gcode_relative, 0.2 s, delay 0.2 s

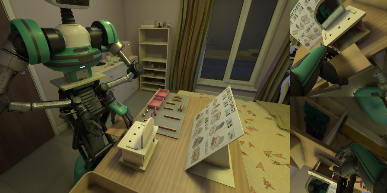R 294 -107 72, 100 9 0, 0 0 -100, 24, tips 15 27 124, 24 66 125, 6 66 125, -10 40 66, -21 39 60. L 343 -6 75, -1 1 -100, -96 -27 0, 83, tips 15 2 125, 21 -96 126, 4 -96 125, -12 -96 122, -27 -94 107. Base. Camera 840 -406 575, -55 69 -46, 78 62 -1

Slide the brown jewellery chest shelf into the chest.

T2 G91 G1 X5.4 Y-15.8 Z-1.7 A0.0 B0.0 C0.0 S68.5
